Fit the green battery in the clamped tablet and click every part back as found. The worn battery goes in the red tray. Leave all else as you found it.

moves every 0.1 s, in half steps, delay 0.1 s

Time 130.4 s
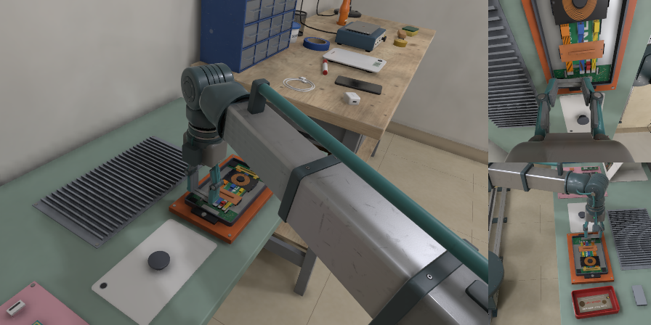C536 R495613381499600500584501446043e510558359

R512518496
hold
hold
hold
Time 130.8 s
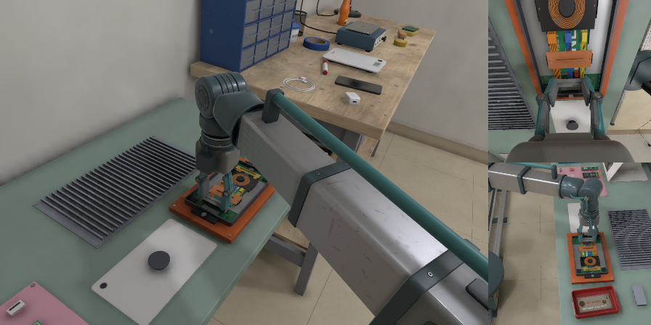C536 R498615380500600500586500449043e511560359

R500504500500498500500
R501510502
R501514502
R500518500
R500518500
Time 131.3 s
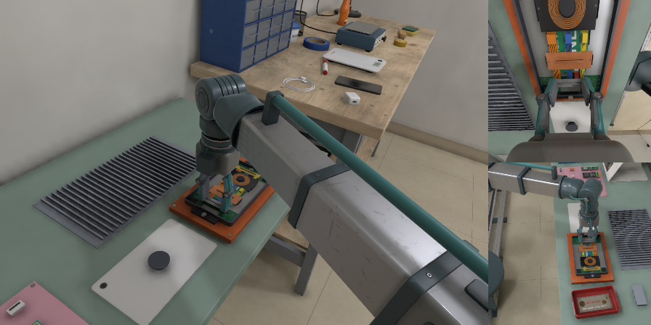C536 R498617380500600500586500449043e511562359

R500520500
R500522500500500500500
hold
hold
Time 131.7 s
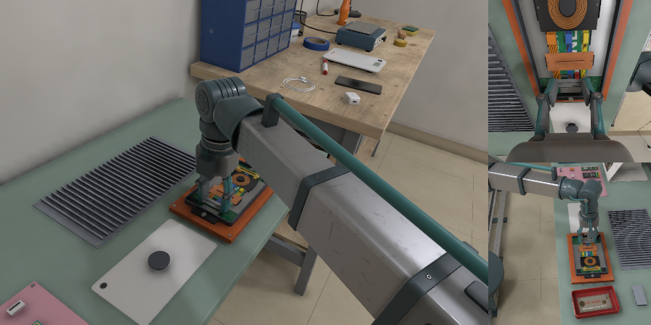C536 R498617380500600500586500449043e511562359

hold
R500510500
R500502500500500500510
R500502500500500500509
hold
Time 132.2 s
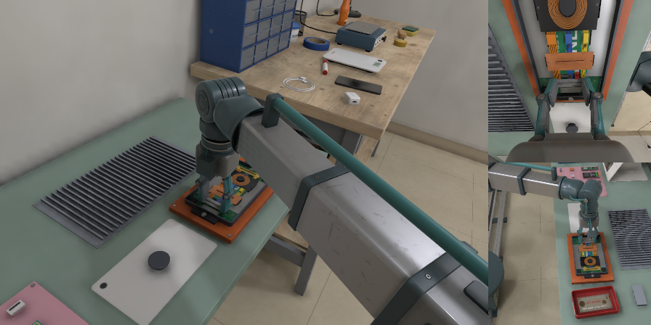C536 R498617380500600500586500449049e511562359

R500500500
R500496500
R500486500
R497472495
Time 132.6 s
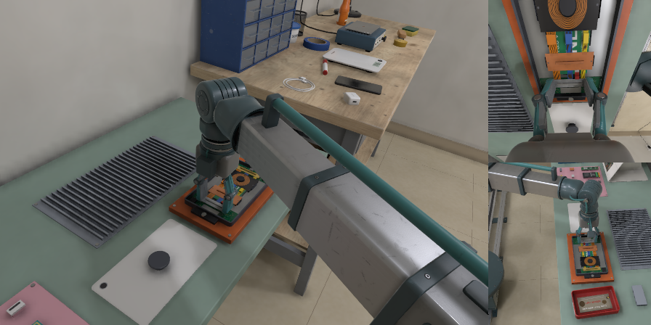C536 R498617380500600500586500449052e511562359

R483464473
R465466444
R448476412
R436488391500500500503
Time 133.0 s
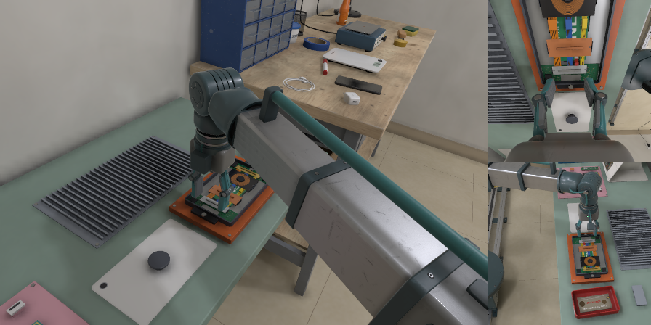C536 R493611372500600500586500449052e508557352

R429496379
R428500377
R431504385
R439510399
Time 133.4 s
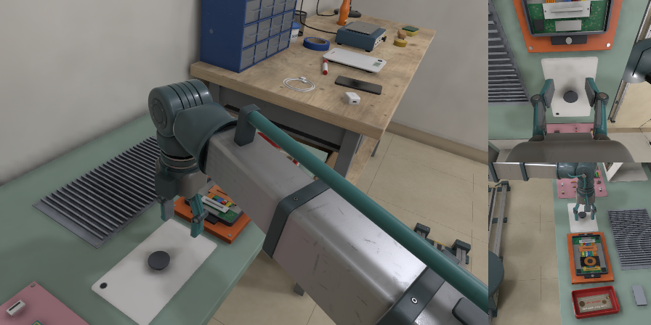C536 R481611352500600501586500449055e498557334

R459520431
R479528463
R494524487
R498516497
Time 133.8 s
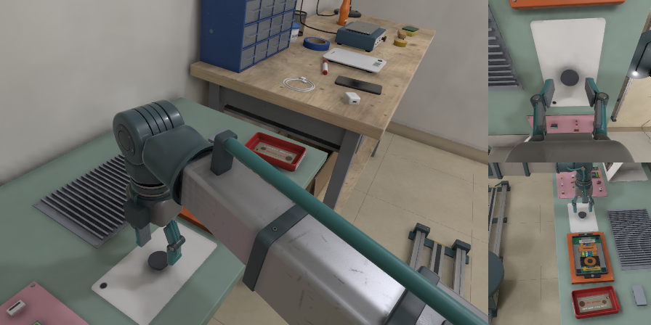C536 R476614344500600501586500449055e494560326

hold
hold
hold
R501512502
R501526502
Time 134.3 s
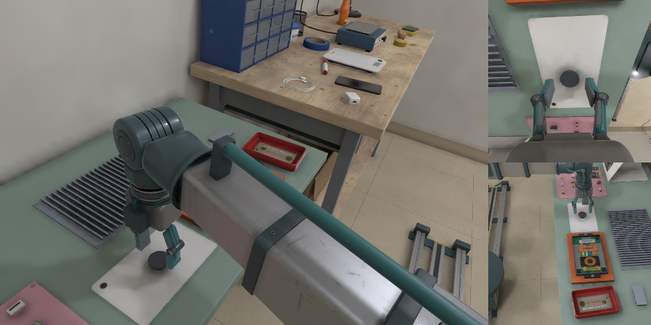C536 R476615343500600500586500449055e494561326

R500538500
R500538500
R500528500
hold
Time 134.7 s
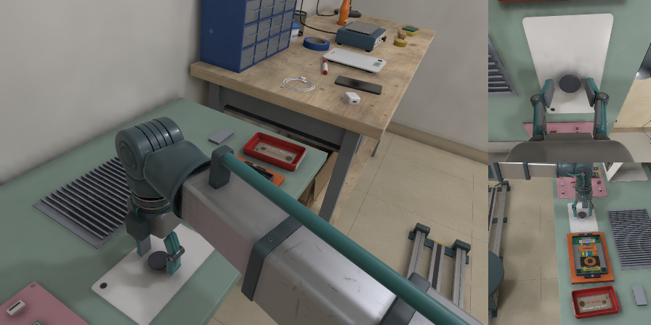C536 R476621343500600500586500449055e494566326

hold
hold
R500500500500502500471
hold
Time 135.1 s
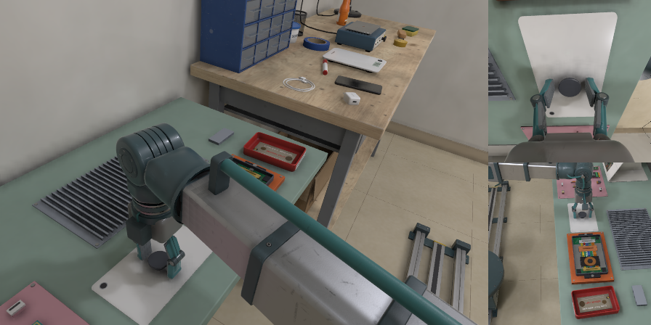C536 R476622344500600500586500449054e495566326

hold
hold
hold
hold
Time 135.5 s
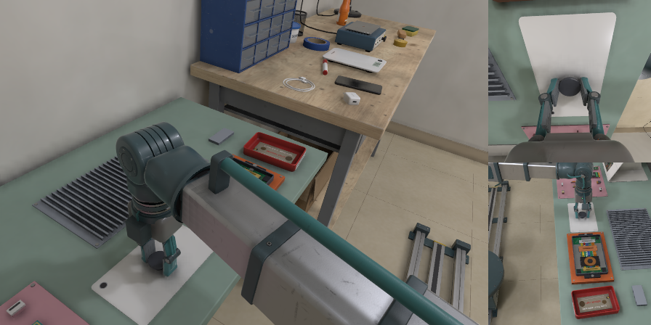C536 R476622344500600500586500449036e494566326

hold
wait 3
R500496500
R500484500
R503462505
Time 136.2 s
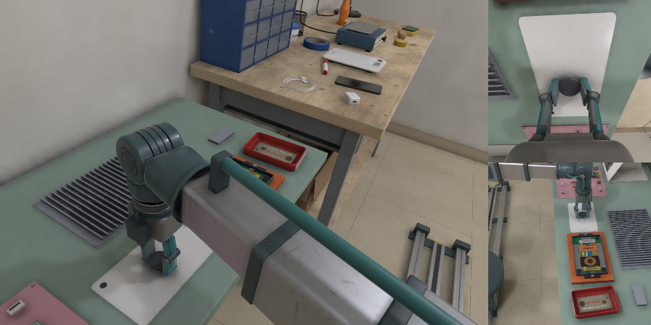C536 R476621344500600500586500449036e495565326

R510438515
R523436540
R543454572
R559478598
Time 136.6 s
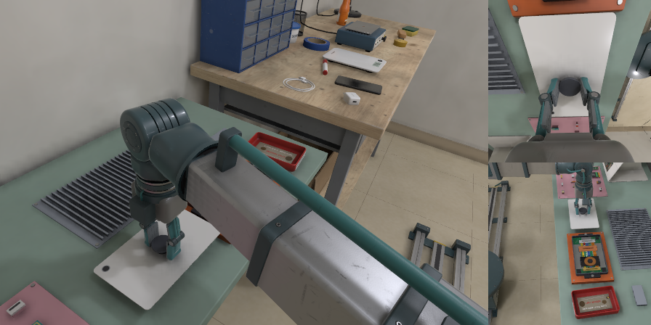C536 R480612349500600500586501449036e497557331

R568492614
R570498617
R571500619
R571500619
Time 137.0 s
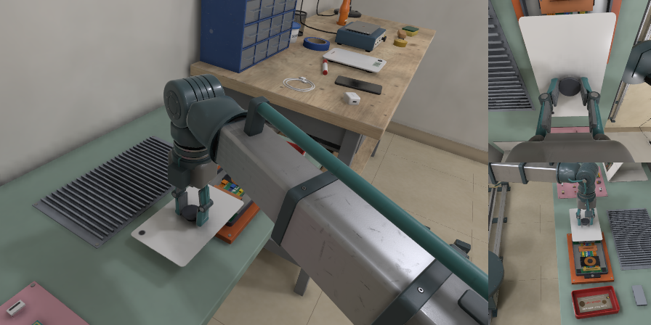C536 R491611368499600500586500449036e506557349

R571500619
R569500613
R562500603
R550506582
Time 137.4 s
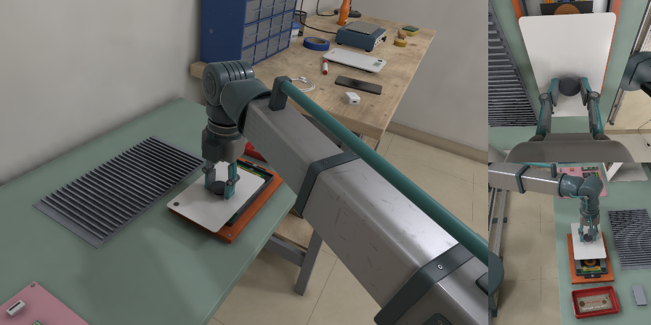C536 R502611387499600500586500449036e515556366

R532516553
R517518527
R506514508
hold
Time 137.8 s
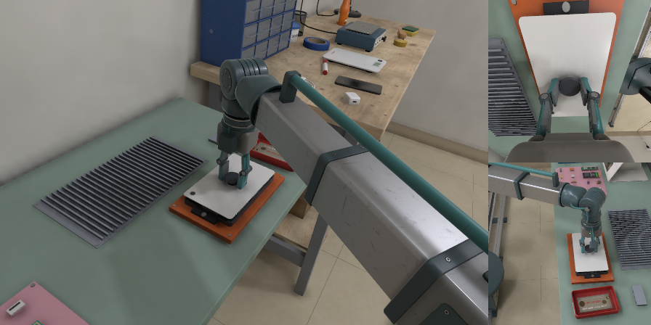C536 R507613394500600500586500449036e519558372

hold
hold
R500504500500498500500
R501508502
R501514502
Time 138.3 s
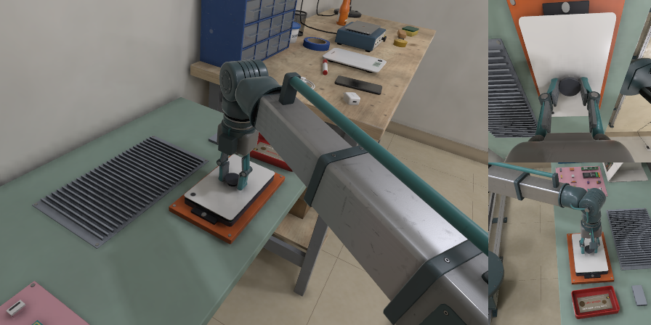C536 R507614394500600500586500449036e519559372

R500518500
R500524500
R500530500
R500532500
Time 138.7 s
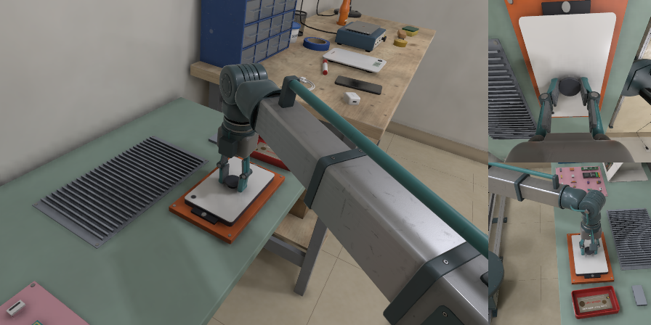C536 R507615394500600500586500449036e518561373

R500530500
hold
hold
R500516500
R500504500499500498518
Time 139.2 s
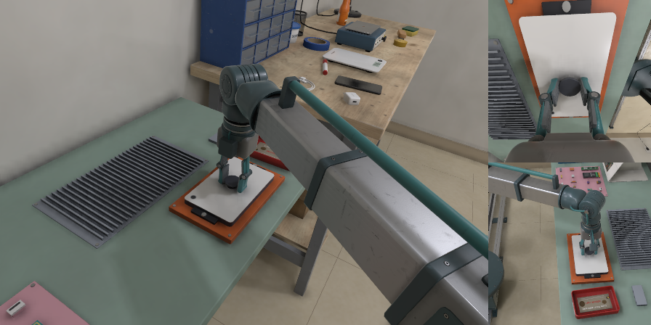C536 R507615394500600501586501449036e518561373

R500500500
hold
hold
hold
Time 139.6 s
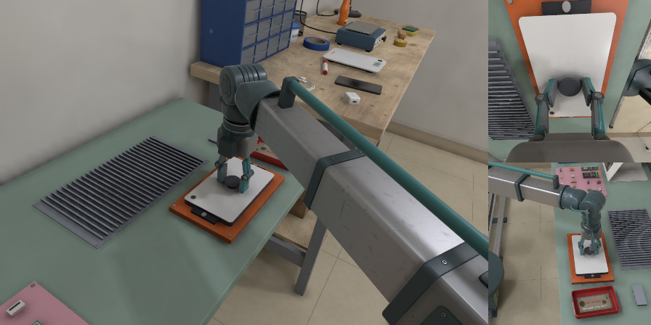C536 R507615394500600500586500449054e518560372

hold
R500498500
R500488500
R501472502
R506446513
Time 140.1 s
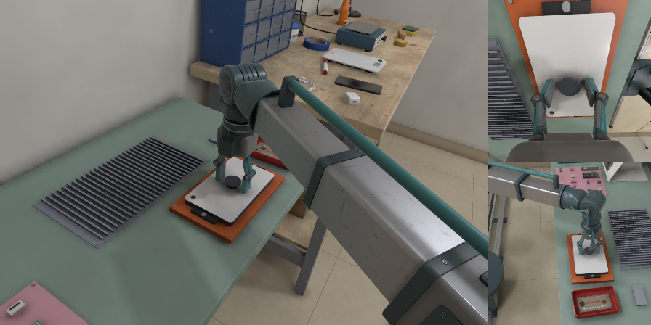C536 R507614394500600500586500449054e518559372

R514424524500500500516
R522410538
R528408546
R525424543
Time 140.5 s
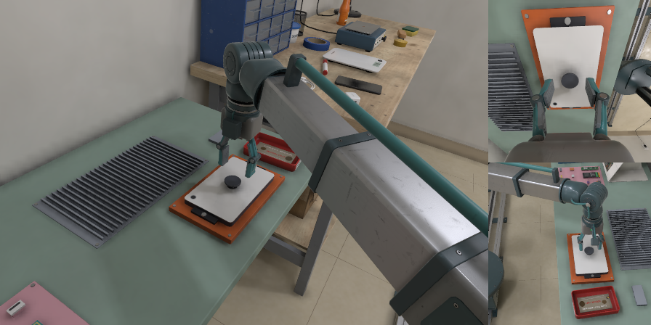C536 R509602399500600500586500449065e521547378

R520444532
R511468519
hold
hold
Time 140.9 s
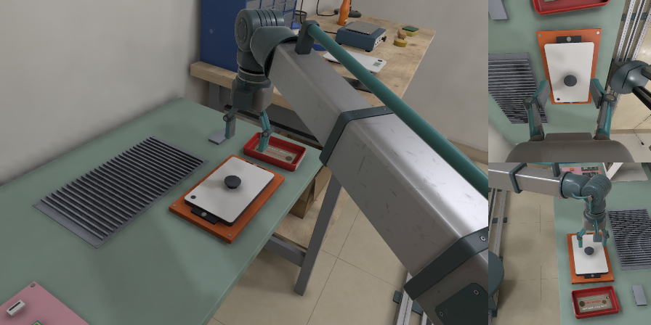C536 R512593404500600500586500449070e523540382

hold
hold
hold
hold
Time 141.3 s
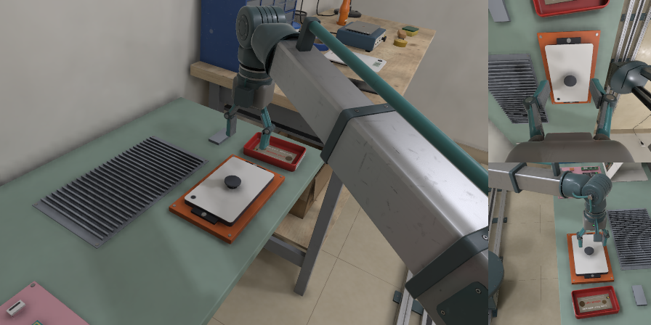C536 R512592404500600500586500449070e523540382

hold
hold
hold
hold
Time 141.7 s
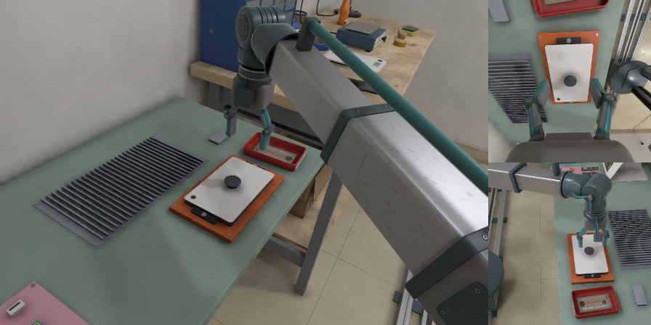C536 R512592404500600500586500449070e523540382

done
